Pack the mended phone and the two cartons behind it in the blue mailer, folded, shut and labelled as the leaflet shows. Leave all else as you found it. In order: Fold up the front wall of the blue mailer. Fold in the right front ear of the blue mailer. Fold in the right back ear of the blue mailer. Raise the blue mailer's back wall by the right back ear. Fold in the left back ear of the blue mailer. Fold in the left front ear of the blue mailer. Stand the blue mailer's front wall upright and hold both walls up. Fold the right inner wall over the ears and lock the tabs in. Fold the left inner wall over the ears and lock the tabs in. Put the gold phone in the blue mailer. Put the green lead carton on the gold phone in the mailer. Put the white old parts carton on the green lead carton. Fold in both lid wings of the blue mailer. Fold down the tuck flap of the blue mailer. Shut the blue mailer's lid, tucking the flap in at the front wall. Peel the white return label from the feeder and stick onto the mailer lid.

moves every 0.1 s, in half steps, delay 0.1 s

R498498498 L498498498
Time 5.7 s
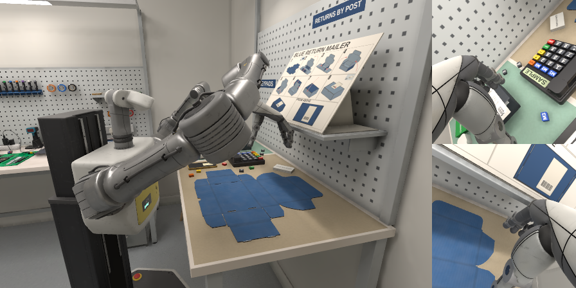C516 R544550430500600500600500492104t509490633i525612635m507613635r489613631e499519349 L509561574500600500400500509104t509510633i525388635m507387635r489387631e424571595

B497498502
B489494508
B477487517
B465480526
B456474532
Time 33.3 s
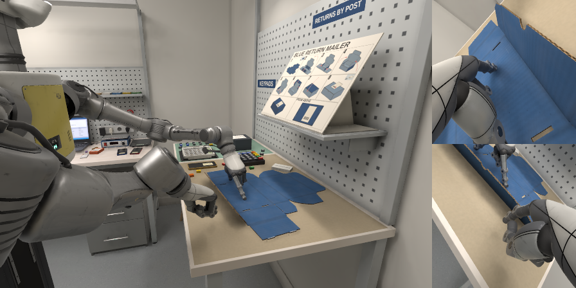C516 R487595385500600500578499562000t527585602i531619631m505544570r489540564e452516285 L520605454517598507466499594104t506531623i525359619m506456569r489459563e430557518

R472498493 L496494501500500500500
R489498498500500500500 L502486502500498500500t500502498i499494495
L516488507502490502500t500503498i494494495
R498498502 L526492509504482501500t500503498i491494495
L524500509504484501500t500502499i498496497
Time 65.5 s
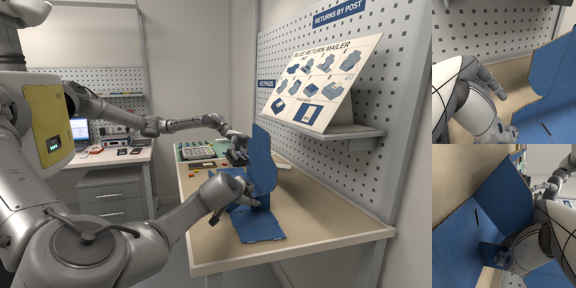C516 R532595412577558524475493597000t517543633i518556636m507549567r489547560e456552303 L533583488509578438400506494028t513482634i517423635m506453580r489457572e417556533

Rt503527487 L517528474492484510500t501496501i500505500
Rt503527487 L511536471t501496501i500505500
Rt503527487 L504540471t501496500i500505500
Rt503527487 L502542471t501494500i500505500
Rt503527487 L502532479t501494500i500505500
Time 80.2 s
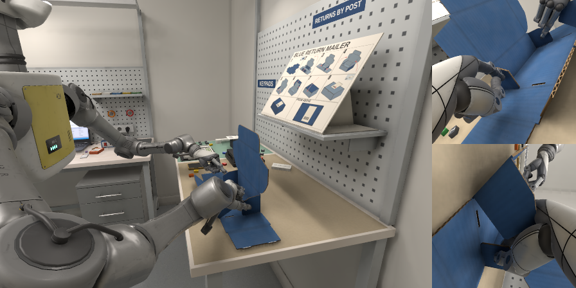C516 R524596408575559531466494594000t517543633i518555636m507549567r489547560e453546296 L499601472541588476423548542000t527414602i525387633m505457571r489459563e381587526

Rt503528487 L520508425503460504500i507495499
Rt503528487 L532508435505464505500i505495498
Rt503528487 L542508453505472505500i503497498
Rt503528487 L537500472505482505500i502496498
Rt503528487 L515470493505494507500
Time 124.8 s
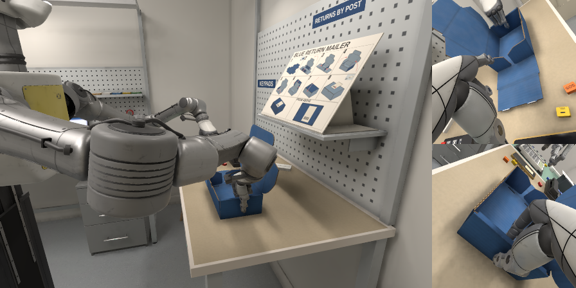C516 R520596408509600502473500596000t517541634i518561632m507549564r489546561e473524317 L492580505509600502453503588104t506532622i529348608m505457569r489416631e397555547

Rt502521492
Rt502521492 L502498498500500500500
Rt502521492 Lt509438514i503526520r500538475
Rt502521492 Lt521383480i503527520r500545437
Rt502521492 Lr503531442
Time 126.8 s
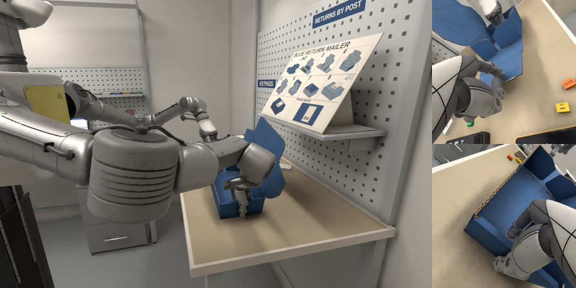C516 R519600407508600502472500596007t516533634i518563632m507549567r489546562e472526317 L492580505509600502453502588000t527416603i531381631m505457569r489459563e397555547

R498504498t498485500i498533503m500499515r500498507
R498504498t498488500i498537502m500501511r500499506
R498502500t498490500i498540499m500502507r500499505
R498502500t498490500i499542496m500500502r500499504
R500500498t499490500i501534493r501499503
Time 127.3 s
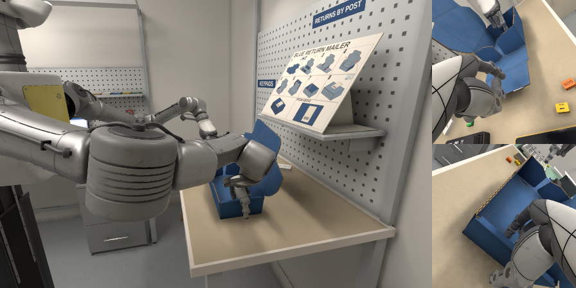C516 R518598408508600502472500596050t512512634i516609633m507548582r489544572e472525317 L492580505509600502453502588000t527416603i531381631m505457569r489459563e397555547

R499494496t499490500i502522492
R499488496t498490500i501506499m500499501
R497484496t498489500i499490506m500500499r500500499
R498484498t498490500i499485507m500500498r499500498
R498482511496504499500t499492499m500500498
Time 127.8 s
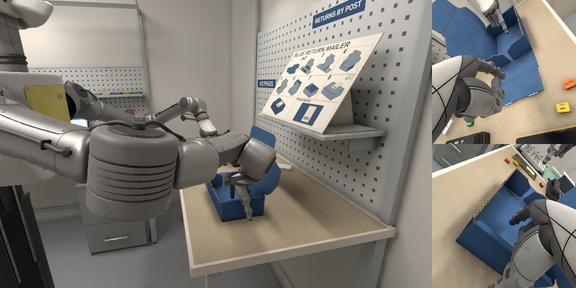C516 R519596407508600502472500596071t509495634i516617632m507547581r489543572e472524316 L492580505508600502453502588000t527416603i531381631m505457569r489459563e397555547

R498478531489510496500t499495499i500495502r500500499e516474531
R496490540485512495500e521472543
R496516531487512496500
R497534517
R499536504
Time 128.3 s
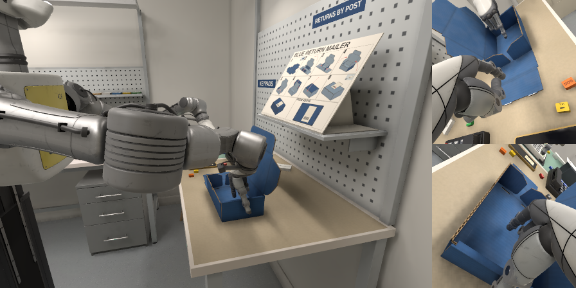C516 R519597414510599492481510598074t509489633i516612634m507547580r489543571e475521323 L492580505508600502453502588000t527416603i531381631m505457569r489459563e397555547

R498532498500500498500
R497530496t500501500
R498526498t500502500
R498526498
hold
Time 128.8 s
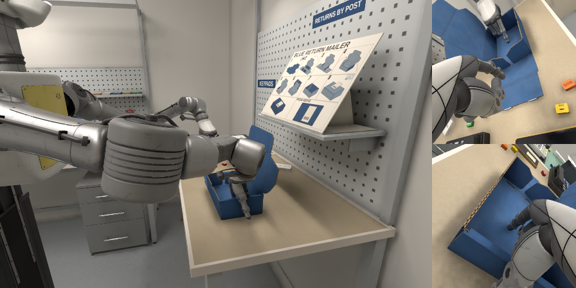C516 R518601414511599495481507598073t509491633i515612634m507547580r489543571e475524323 L491579505509600502453502588000t527416603i531381631m505457569r489459563e398555547

Rt500499500
hold
Ri502500500
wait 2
Ri502498501
hold
Ri502496501
hold
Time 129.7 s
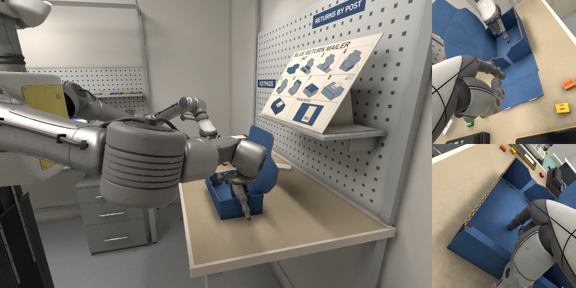C516 R519601414510599497480505598074t509489633i516612634m507547580r489543571e475525322 L492580505509600502453502588000t527416603i531381631m505457569r489459563e398555547

Rt500501500i502494502
Ri501491503
Ri501490503
Ri502492502
Rt500501500i502492502
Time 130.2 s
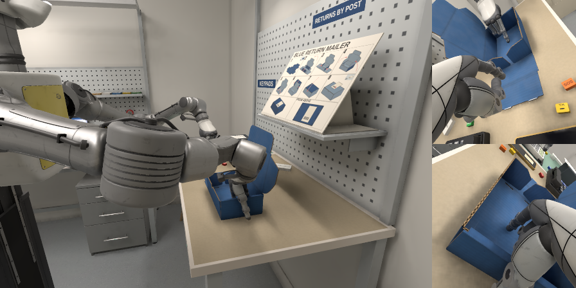C516 R519601414510599497480505598072t509490633i516610635m507547580r489543571e475525322 L492580505509600502453502588000t527416603i531381631m505457569r489459563e398555547

Ri502491502
Rt500502500i502490502
Rt501504501i502489503
Rt501504501i502489503
R499528494t501504501i502488503 L502512512
R499534494 L504530532
R497536495 L506546542500502500500
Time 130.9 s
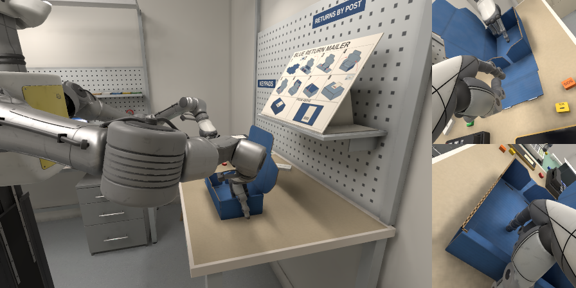C516 R519601415510599497480505598067t510495633i516609635m507547580r489543571e475525322 L492581507509600502453502588000t527416603i531381631m505457569r489459563e397555547

Rt500502501 L508558539
L505562527
Rt500501500 L503558516
Rt500500499 L500552508500500500500
L499552504
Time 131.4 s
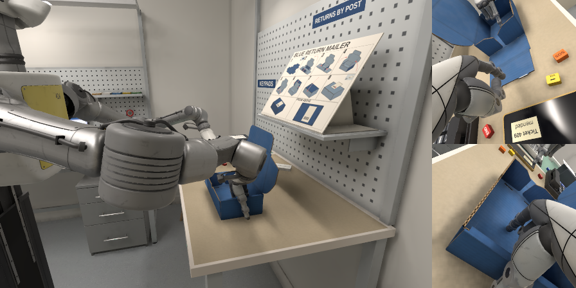C516 R518601415510599498480504598066t510496634i516609635m507547580r489543571e475525322 L493597514508600502454503589000t527416603i531381631m505457569r489459563e395560545

Rt500501501 L500544500
Rt500502501 L502532498
Rt500499500 L504518489
Rt500500499 L508508476
Rt500501500 L507506474
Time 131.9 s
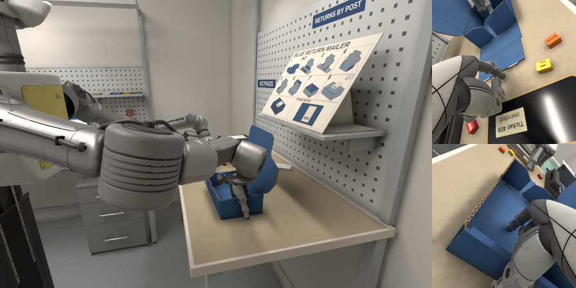C516 R518601415510599499480503598067t509495634i516609635m507547580r489543571e475525322 L493603513509600501454503589000t527416603i531381631m505457569r489459563e394563543

hold
R499534496t500499500 L503510493498500500500
Rt500502501i503489502 L501514496492500500500i501495498
L500514498485500497500
Rt500502501 L500514498481500498500i501494498
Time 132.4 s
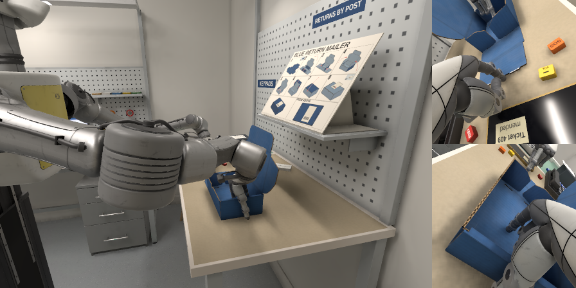C516 R518601415510599499480503598067t509495634i516608635m507547580r489543571e475526322 L493604511510599495454509588000t527416603i530386632m505457569r489459563e394565542

Rt500501500i503487503 L502510500479500496500i502493498
Rt500501500 L502506498479500496500
L501504496476500494500i502491497
Ri502488503 L503500493473500495500
L504488489479502496500
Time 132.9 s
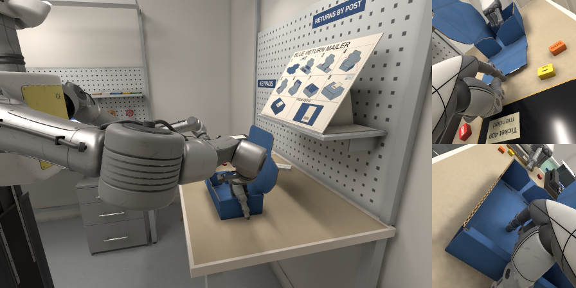C516 R519601415510599499481503598067t509494633i517608635m507547580r489543571e474526322 L493606511515596475455529584000t527416603i530386633m505457569r489459563e392569540

Ri502490502 L506472480489502498500i503490496
L509472466498504498500i503489496
L515486450504506499500i503488495
Ri502489503 L522508445508510498500i502491496
L522526449510514498500i501494497
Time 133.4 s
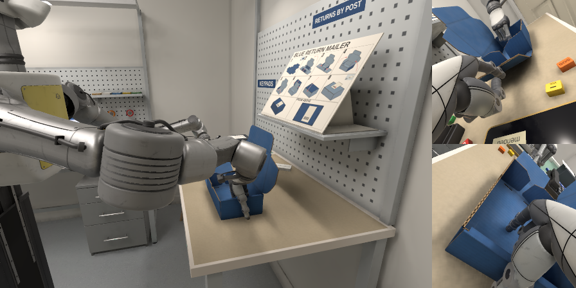C516 R519601415510599499480503598067t509494633i516609635m507547580r489543571e474526322 L496601503516594469458534584000t527416603i532377629m505457569r489459563e395570538

L520532457510514498500i500497498
Rt500501500i502489502 L515524464512512498500i499500500
Ri502490502 L513512473508508498500
Rt500502501i502491502 L510498480495506497500
L509488484489506496500i500503501
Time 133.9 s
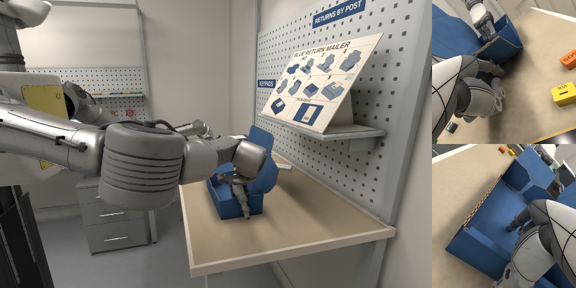C516 R519601415510599499480503598067t510495633i516609635m507547580r489543571e475525322 L500607494514596475468529590000t527416603i532374628m505457569r489459563e402571533

Rt500501500 L507480484491506496500i499504501
Rt500499499i502489502 L507474482i499504501
Rt500500499i502488503 L506470480500504500500i500502501
Rt500501501 L509464476504504501500i500501501
Rt500499500i502488503 L510456467508502500500i500501501
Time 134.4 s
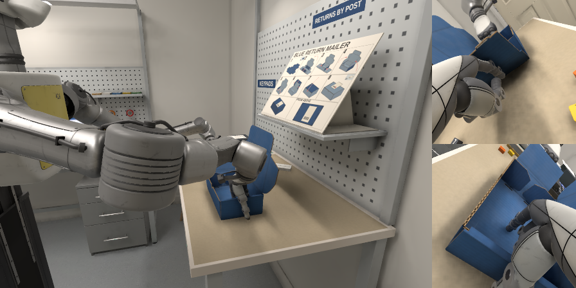C516 R519601415510599499480503598067t509495633i516609635m507547580r489543571e474526322 L502600488515594470473533590000t527416603i531382631m505457569r489459563e405569533

Rt500502501 L507450474508500500500
Rt500501500 L502442491506500501500i500499499
Rt500501500i502489502 L501454504i500498499
L501478504500500502500i500496498
Rt500499500
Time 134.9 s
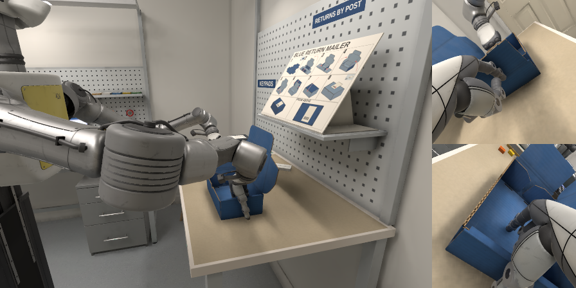C516 R519601415510599499480503598067t509494633i516609635m507547580r489543571e475525322 L502589486514596475473528592000t527416603i531383632m505457569r489459563e407564535

Rt500502501i502488503 Li500496499
Ri502489503
Rt500501500
hold
L502502502
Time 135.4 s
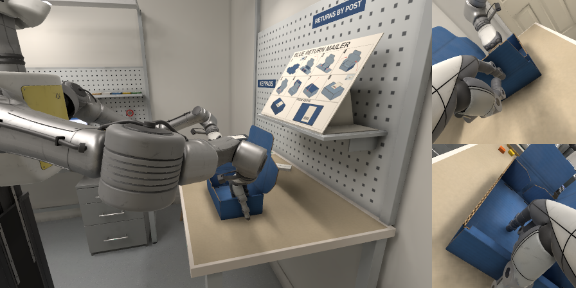C516 R519601414510599499480503598068t509494634i516609635m507547580r489543571e475525322 L502589486514596475473528592000t527416603i531381631m505457569r489459563e408564535

Rt500501500
Rt500502500 Li501498499
hold
Rt500502501
Rt500499500 Li500498499
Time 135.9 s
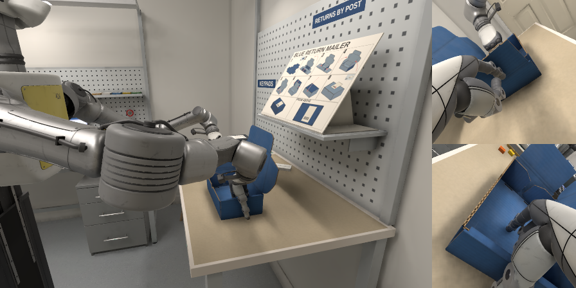C516 R519601415510599499480503598066t510496633i516609635m507547580r489543571e475525322 L502589486514596475473528592000t527416603i531381631m505457569r489459563e408564534

hold
Rt500501500
hold
Rt500502501 Li500499499
Ri502490502
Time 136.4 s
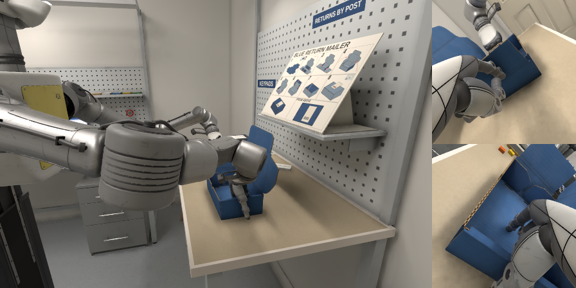C516 R519601415510599499480503598067t510495634i516609635m507547580r489543571e475525322 L502589486514596475473528592000t527416603i531381631m505457569r489459563e408564534

hold
Rt500500499 Li500499500
Ri503488503 Li500501501
Lt499504505i498501501
Rt500502501 Lt494523522i496503502m501500502r500500502
Lt488554533i492503503m501499504r500499504
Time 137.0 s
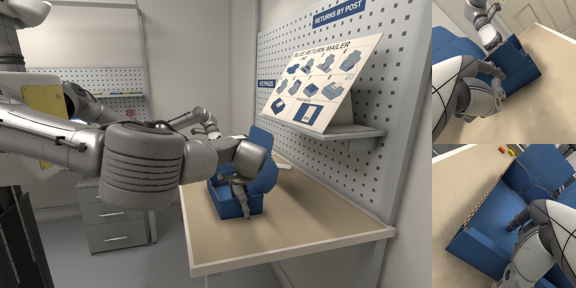C516 R519601415510599499480503598067t510495633i517609635m507547580r489543571e475525322 L502589486514596475473528592000t526419606i530383632m505457569r489459563e408564534

Rt500499500 Lt485575525i491503502m501497507r500498506
Rt500501500 Lt489561509i490505502m501498507r500498506
Lt495535498i494501500m500498506
Rt500502501 Lt497520496m500498504
Rt500502501 Lt498512497i497497499
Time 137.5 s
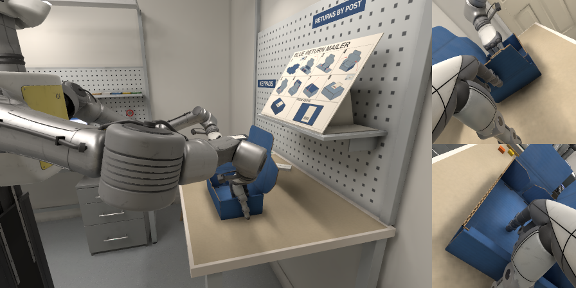C516 R519601415510599499480503598066t510496634i517609635m507547580r489543571e475525322 L502589486514596475473528592063t510501635i517390635m507454579r489457571e408564534

Rt500501500i502489502
Rt500500499 Li498497498
Rt500500499
Rt500501501 Li500496499
Li500499500
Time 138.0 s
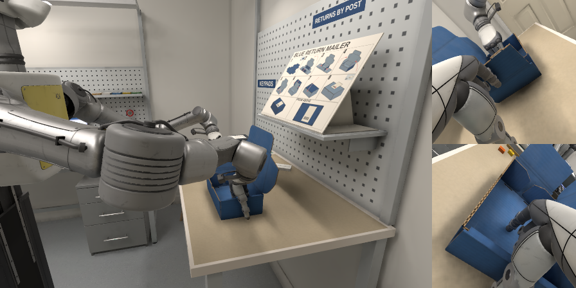C516 R519601415510599499480503598066t510495633i517609635m507547580r489543571e475526322 L502589486514596475473528592074t509510633i515389634m507453580r489457571e408564534

Rt500499500i502489503 Li501499500
Li501499499
hold
Rt500502501 Li501498500
Li501498499
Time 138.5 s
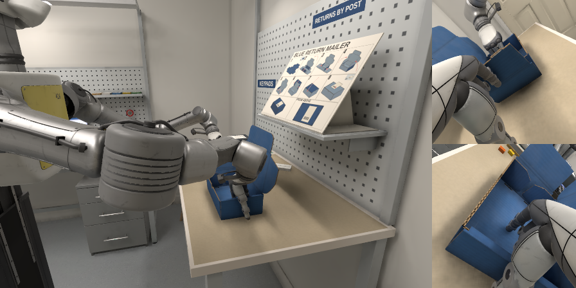C516 R519601415510599499480503598068t509494633i517609635m507547580r489543571e475525322 L502589486514596475473528592074t509510633i516388634m507453580r489457571e408564534

Li501500500
Rt500500499 Li501501500
Rt500501500
Li500494498
Rt500502501 Li500492497
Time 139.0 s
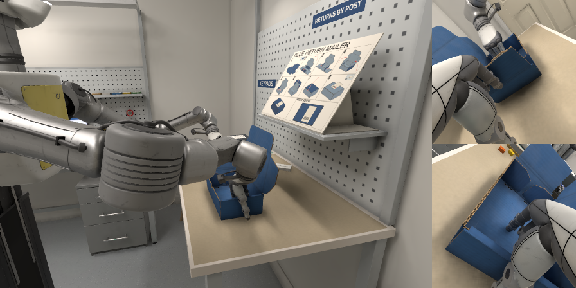C516 R519601415510599499480503598068t509494633i517609635m507547580r489543571e475525322 L502589486514596475473528592071t509510633i517393636m507453580r489457571e408564534

Li500492497
Li500492497
Rt500501500 Li500491497
hold
Li500493497
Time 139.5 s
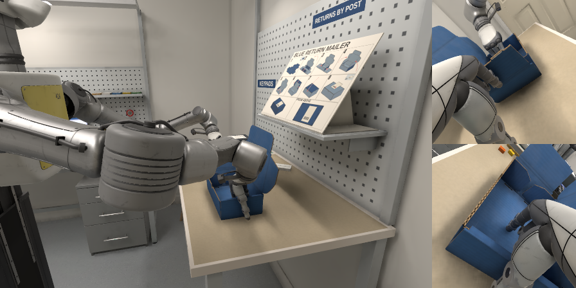C516 R519601414510599499480503598068t509494634i517609635m507547580r489543571e475525322 L502589486514596475473528592074t509510633i517388634m507453580r489457571e408564534

Rt500502500
Ri501489502 Li499497498
Rt500501500
Rt500501501
Ri502488503
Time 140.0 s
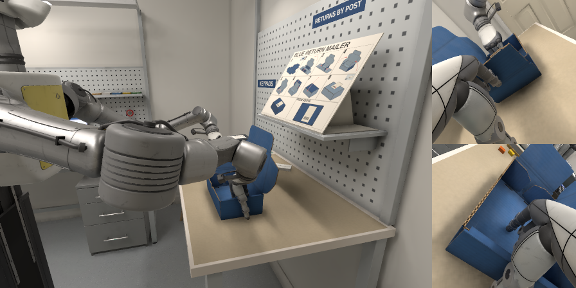C516 R519601415510599499480503598066t510496634i516609635m507547580r489543571e475526322 L502589486514596475473528592074t509510633i516388634m507453580r489457571e408564534

Rt500501500i502487503
Rt500501500i502488503
hold
Rt500502501
hold
